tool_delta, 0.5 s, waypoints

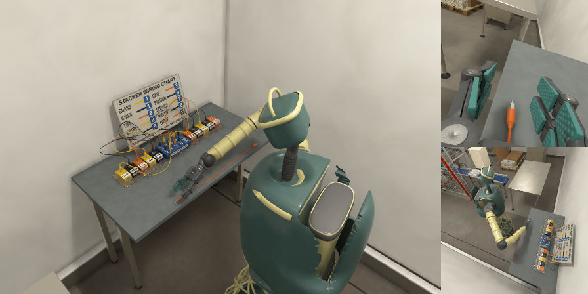R -199 1284 1198, -62 38 -69, -74 0 67, 59. Base. Camera 2212, 1 63 78, 100 -1 0

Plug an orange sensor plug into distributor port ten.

R455512520507500497463 B500500500
